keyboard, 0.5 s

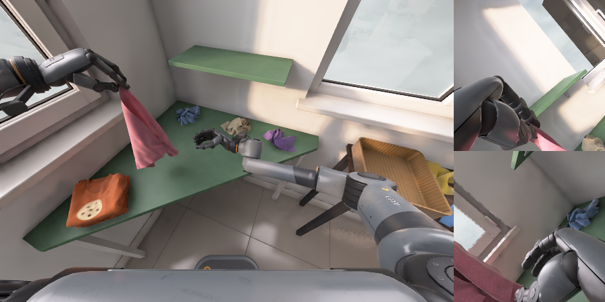R -115 453 419, -94 8 -34, -34 1 94, 27, tips 17 25 124, 25 69 124, 6 69 124, -15 69 121. L -279 199 388, 48 76 45, -54 65 -53, 0, tips 15 -42 123, 24 -51 125, 6 -51 126, -13 -47 121. Base. Head 0 50. Camera 1406, 0 77 64, 100 0 0

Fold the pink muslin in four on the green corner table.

R> f1 w4 e4 L> r2 w2 i1 q11
